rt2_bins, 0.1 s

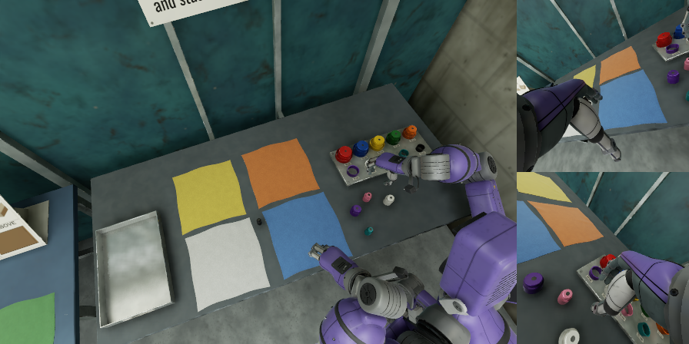R 570 -121 94, 0 0 -100, 100 4 0, 47, tips 15 16 124, 24 78 125, 7 78 126, -10 40 66. L 451 236 176, 0 0 -100, -100 0 0, 96, tips 15 12 123, 21 -106 124, 4 -106 125, -13 -107 122. Base. Camera 440 429 989, 41 -23 -88, -61 -79 -8

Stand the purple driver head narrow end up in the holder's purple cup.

0 125 142 128 128 128 133 130 128 128 128 128 128 128 128 128 128 128 128 128 128 128 128 128 128 128 0 128 128 128 128 128 128 128 128 128 128 128 128 128 128 128
